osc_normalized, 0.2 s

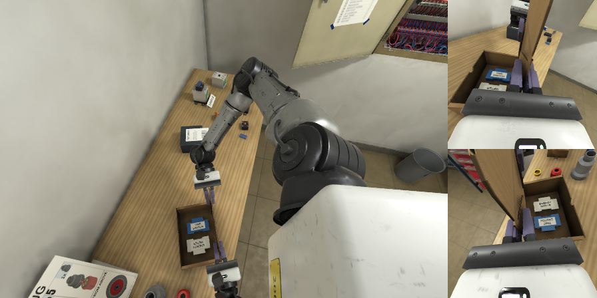R 237 -309 167, -25 87 -42, 96 28 0, 7. L 193 -160 165, 30 -95 -3, -95 -30 0, 6. Base. Head -85 57. Camera 166 -69 897, 5 -54 -84, -100 -9 0

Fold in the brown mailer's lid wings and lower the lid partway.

[0.064, 0.018, -0.007, -0.046, 0.164, -0.002, 1.00, 0.063, 0.021, -0.007, -0.058, 0.161, 0.002, 0.99, 0.000, 0.000, 0.000, 0.000, 0.000]
